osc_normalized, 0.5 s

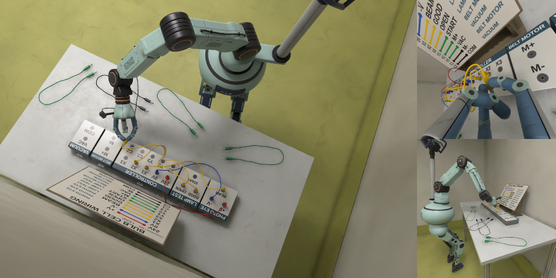R 398 -432 136, 83 16 -53, -51 -12 -85, 16, tips 0 27 100, 9 7 142, -9 -2 140. Base. Camera 809 -206 1531, -31 8 -95, -9 99 11

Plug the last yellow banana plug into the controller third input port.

[0.019, -0.118, -0.009, -0.258, 0.099, 0.481, 0.98, 0.000, 0.000, 0.000, 0.000, 0.000, 0.000, 0.000, 0.000, 0.000, 0.000, 0.000, 0.000]
